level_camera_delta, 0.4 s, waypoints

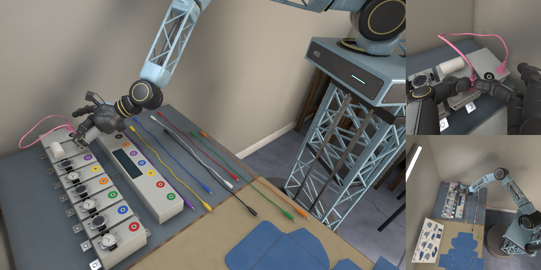R -371 522 623, -83 54 -13, -16 1 99, 4, tips 0 -16 159, 30 94 176, 0 11 161, -30 94 177. Base. Camera 612, 6 61 79, 100 -9 0

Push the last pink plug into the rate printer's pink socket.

R500506500500500500497t500511493i500500500m500484490r500500500 B500500500
